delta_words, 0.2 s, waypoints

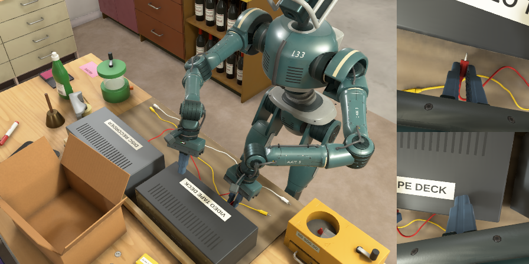R -74 1000 907, -17 93 -32, -88 0 47, 0. L 89 1074 829, -27 96 -6, -68 -15 72, 11. Base. Camera 1133, -1 68 74, 100 2 0

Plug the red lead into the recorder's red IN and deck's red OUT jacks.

R right 2 down 21 away 1 tipaway 0 open 1 L right 0 tipaway 0 close 11 B500500500
